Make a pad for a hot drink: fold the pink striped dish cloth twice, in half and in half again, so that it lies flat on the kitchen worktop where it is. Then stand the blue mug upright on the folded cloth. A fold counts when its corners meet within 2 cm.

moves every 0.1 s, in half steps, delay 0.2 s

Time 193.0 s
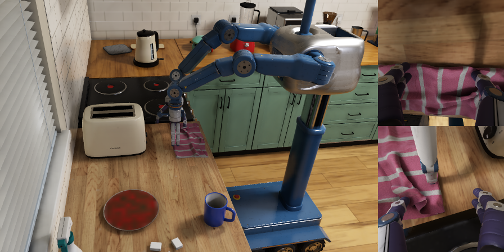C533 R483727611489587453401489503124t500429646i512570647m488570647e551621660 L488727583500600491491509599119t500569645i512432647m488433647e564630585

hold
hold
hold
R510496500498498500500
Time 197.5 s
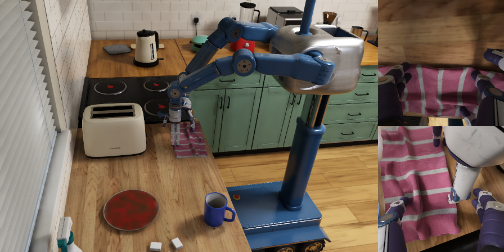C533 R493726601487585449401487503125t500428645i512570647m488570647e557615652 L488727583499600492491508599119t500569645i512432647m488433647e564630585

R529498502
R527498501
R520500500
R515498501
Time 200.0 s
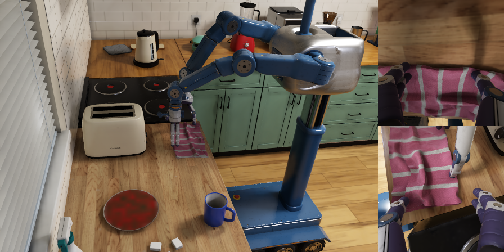C533 R495726616488585448401488504125t500428645i512570647m488570647e554610659 L488728583499600492491508599120t500570645i512432647m488433647e564630585

R523500503 Lt500498501
R523500503
R521500504
R517500503
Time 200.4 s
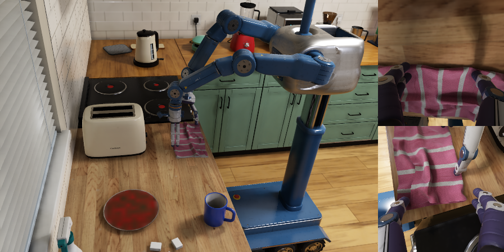C533 R498726617488585448401488504125t500428645i512570647m488570647e555609659 L488728583499600492491508599120t500570645i512432647m488433647e564630585

hold
Lt500497501
hold
R508496498t500497501i500504500m500504500
R503486495502498500500
R496476489506492499500t500497500
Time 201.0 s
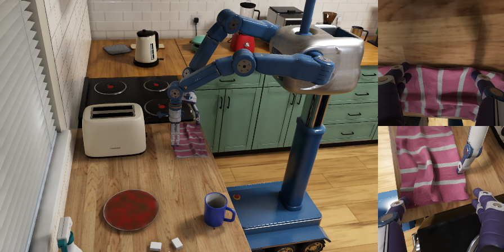C533 R499726617488585448401488503125t500428645i512570647m488570647e555608659 L487728583499600492491508599120t500569645i512432647m488433647e564630585

R483480479509486496500
R474488473513482495500
R475504479511488496500 Lt500498501
R481510486
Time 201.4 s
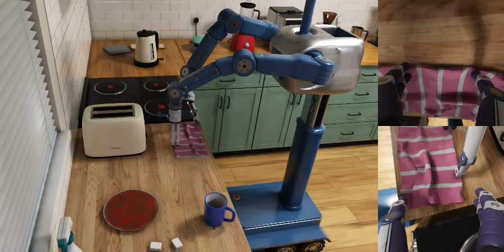C533 R497723615491587451401489498126t500425646i512574647m488574647e556608658 L488727583499600492491508599119t500569645i512432647m488433647e564630585

R494508493
hold
hold
hold
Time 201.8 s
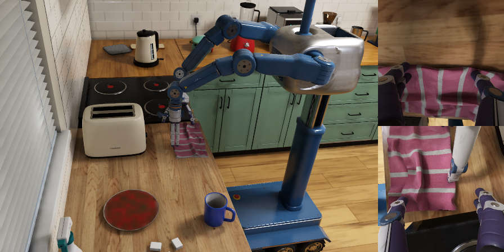C533 R491725612496590456401492492126t500425645i512574647m488574647e554614657 L487727583499600492491508599119t500569646i512432647m488433647e564630585

R508498498498498500500
R507502496
R507506496498498500500
R508508498498498500500
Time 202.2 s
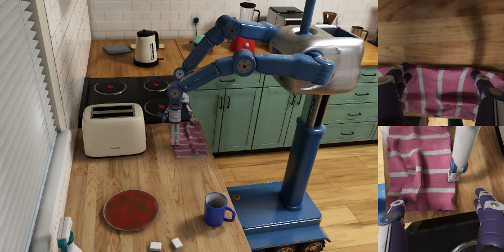C533 R491725612496590456401491492126t500425645i512574647m488574647e554614658 L487727583499600492491508599119t500569646i512432647m488433647e564630585

R508510498
R508508498 Lt500499500
R508508498
R510496498 L551520498500500492500
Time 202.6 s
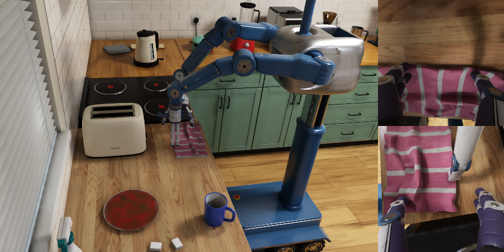C533 R491727612496589455401491491126t500424645i512574647m488574647e553617658 L487727583499600492491508599119t500569646i512432647m488433647e564630585

Rt500502501
hold
Lt500501500
R508496500 L549520500
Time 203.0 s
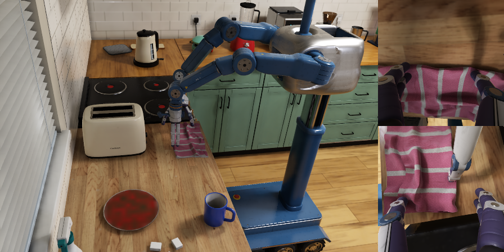C533 R491727612496589455401492491126t500424645i512574647m488574647e553617658 L488727582498600493490507599118t500568646i512432647m488433647e565628585

hold
hold
R510498500
R516498501
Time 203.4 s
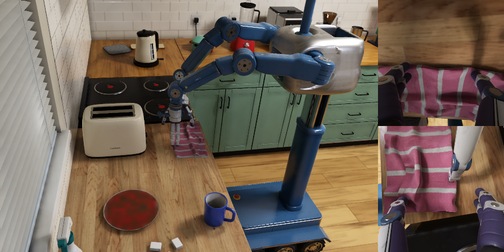C533 R491727612496589455401491491126t500425646i512574647m488574647e553617658 L487727583498600492491507599119t500569646i512432647m488433647e564629585

R523498503t500501500
R527498505
R530500506
R530500506
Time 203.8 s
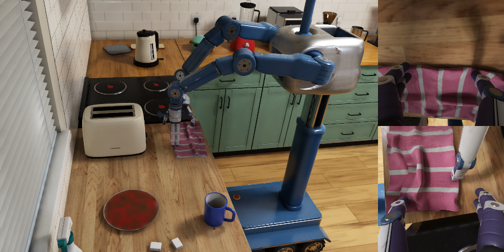C533 R494727613496589455401491491126t500427646i512574647m488574647e554615657 L487727583498600492491507599119t500569646i512432647m488433647e564629585

R529498504t500498499
R527500505t500497499
R521500502
hold
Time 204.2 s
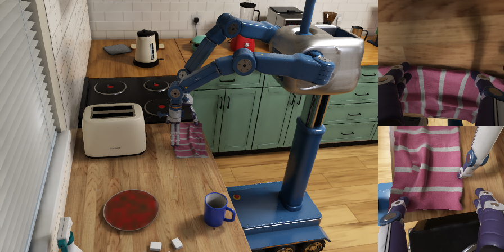C533 R497727614496589455401491491126t500427646i512574647m488574647e555612657 L487727583498600492491507599119t500569646i512432647m488433647e564629585

hold
Rt500498500
R510498500
hold
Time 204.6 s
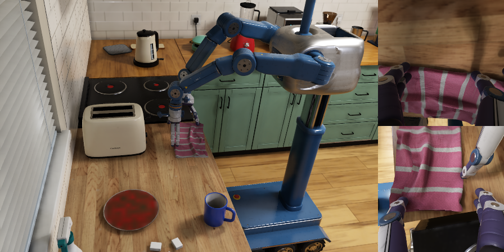C533 R498727614496589455401491491126t500425645i512574647m488574647e555611657 L487727583498600492491507599119t500569646i512432647m488433647e564629585

hold
hold
R508496500t500500499 L551518500
R509484502 L552506504498498492500
R507470507t500501499 L555490509497492495500
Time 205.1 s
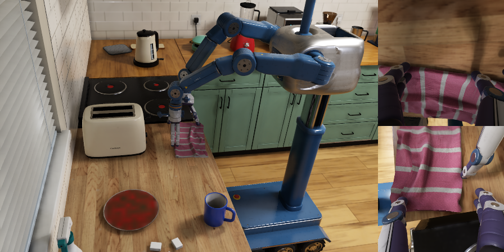C533 R498727614496589455401492491126t500424646i512574647m488574647e555611657 L487727582498600492491507599119t500569646i512432647m488433647e565629585

R507460513t500501500 L563486520495486495500
R506460519 L569492527493480497500
R505468524 L560508524495486497500
R503474524 L540516516
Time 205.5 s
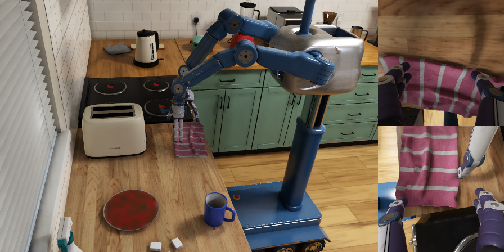C533 R498722616496589455401491491126t500425645i512574647m488574647e556607658 L491723585497599490483510598119t500569646i512432647m488433647e566621588

R503484516 L526514507
R505492503
hold
hold
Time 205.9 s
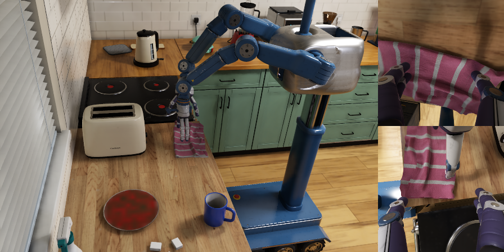C533 R497718621496589455401491491126t500425645i512574647m488574647e557603661 L496725588498599488479511597119t500569646i512432647m488433647e567617592

hold
hold
L513502503
hold
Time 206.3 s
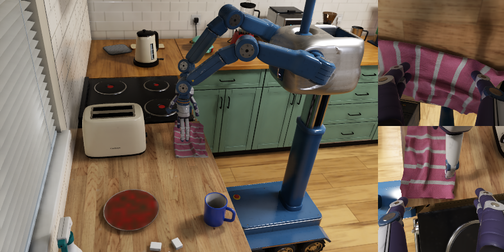C533 R497717621496589455401491491126t500425645i512574647m488574647e557603661 L496725588499599488479511597119t500569646i512432647m488433647e567616592

R508498498 L515502503
hold
hold
hold
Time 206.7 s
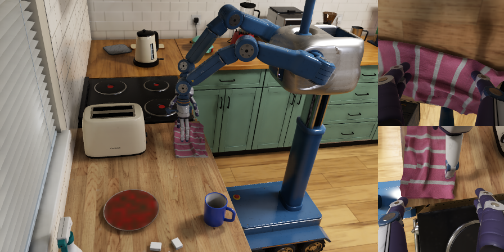C533 R497718620496589455401491491126t500425645i512574647m488574647e557603661 L496725588499599488479511597119t500569646i512432647m488433647e567617592

L513504502
L513508502
L515512501502500498500
L515514501
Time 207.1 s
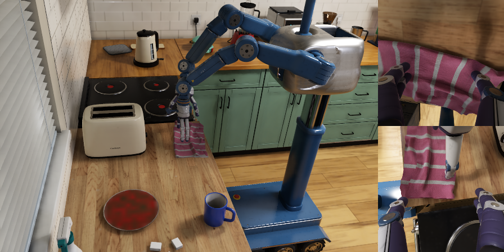C533 R497718621496589455401491491126t500425645i512574647m488574647e557603661 L496725588499599488479511597119t500569646i512432647m488433647e567617592

L515514501
L515514501
L519502502
hold
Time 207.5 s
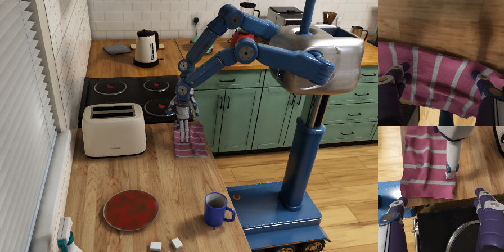C533 R497718621496589455401491491126t500425645i512574647m488574647e557603661 L496727588498599489478510597120t500570645i512432647m488433647e567619592

hold
hold
hold
hold
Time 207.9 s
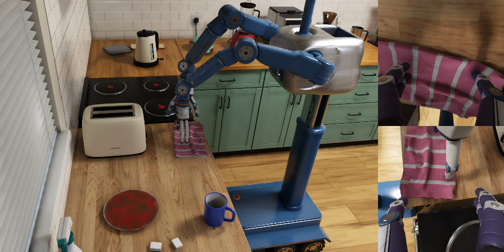C533 R497718621496589455401491491126t500425645i512574647m488574647e557603661 L496727588499599489478511597119t500569646i512432647m488433647e567619592

L516506501
hold
L516506501
hold
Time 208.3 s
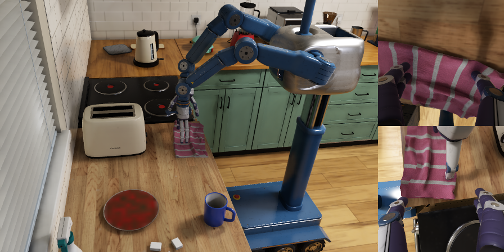C533 R497718621496589455401491491126t500425645i512574647m488574647e557603661 L496727588498599489478511597120t500569646i512432647m488433647e567619592

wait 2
L518506500499498496500t500499500
L518508496499494496500
L517512492499490496500
L514512489499486494500
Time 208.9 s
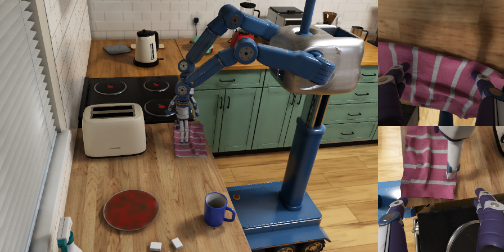C533 R497718621496589455401491491126t500425645i512574647m488574647e557603661 L495727588498599489477510597119t500569645i512432647m488433647e566619591

L516514487498484492500
L520514486498482492500
L524518487498484490500
L530520488498486490500
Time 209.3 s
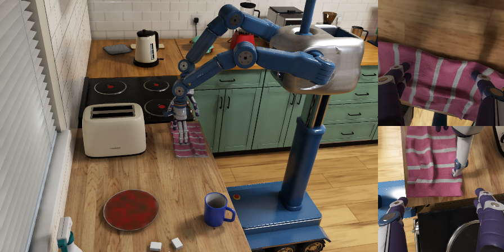C533 R498718621496589455401491491126t500425645i512574647m488574647e557603661 L493727586500599489468510594120t500570645i512432647m488433647e566623589

L537520490498488490500
hold
L544520497
hold
